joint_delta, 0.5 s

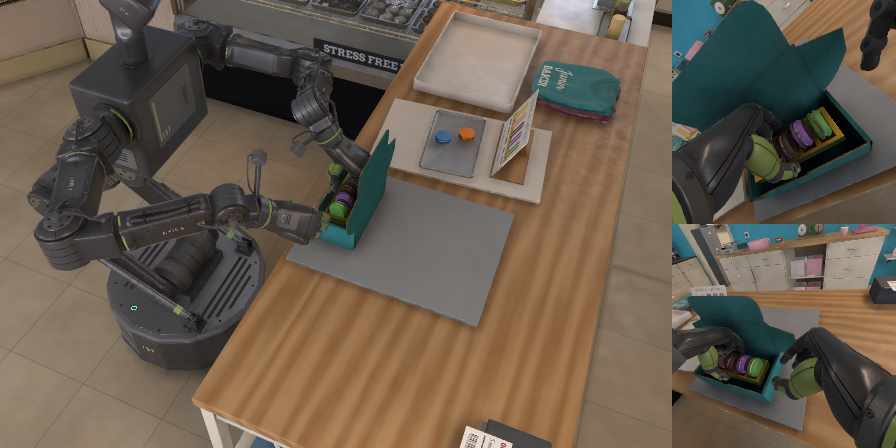R joints 107 62 -100 101 102 -38 55, 551 -175 138, 2 71 -71, 100 -2 1, 12, tips 15 28 125, 15 66 126, 6 43 75, -10 40 66, -22 39 59. L joints 86 8 -68 81 48 -94 63, 572 -30 80, 0 -1 -100, -100 1 0, 35, tips 15 -12 124, 15 -78 125, 7 -45 63, -10 -43 56, -22 -42 50. Torso joints 238. Base. Camera 923 -988 1114, -25 62 -75, 92 38 1

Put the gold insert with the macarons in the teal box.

R500500500500500500500499t500500500i500501500m500500499r500500500l501500500 L458505480505467532512485t502487499i501512499m500500500r500500500l500500500 B500500500
